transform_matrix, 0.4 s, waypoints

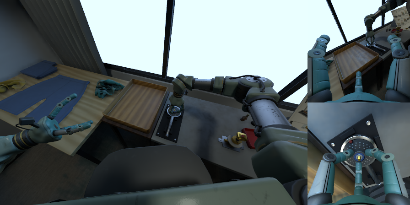R 523 -189 41, 0 0 -100, -100 -9 0, 33, tips 0 -23 147, 22 13 147, -21 12 147. L 360 253 273, 54 -84 -7, -80 -54 28, 142, tips 0 82 147, 71 -41 147, -71 -41 147. Base. Camera 103 -6 616, 66 -6 -75, -9 -100 0
right matrix: 0.089 -0.996 -0.002 0.523 -0.996 -0.089 -0.004 -0.189 0.004 0.002 -1.000 0.041; gripper: 0.033; thumb: 0.000 -0.023 0.147; index: 0.022 0.013 0.147; middle: -0.021 0.012 0.147
left matrix: 0.270 -0.795 0.543 0.360 0.095 -0.539 -0.837 0.253 0.958 0.277 -0.070 0.273; gripper: 0.142; thumb: 0.000 0.082 0.147; index: 0.071 -0.041 0.147; middle: -0.071 -0.041 0.147
base: 0.000 0.000 0.000

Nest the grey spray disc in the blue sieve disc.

right matrix: 0.116 -0.993 0.011 0.523 -0.993 -0.116 -0.005 -0.192 0.006 -0.010 -1.000 0.080; gripper: 0.049; thumb: 0.000 -0.032 0.147; index: 0.029 0.017 0.147; middle: -0.028 0.016 0.147
left matrix: 0.269 -0.796 0.543 0.360 0.094 -0.539 -0.837 0.253 0.959 0.276 -0.070 0.273
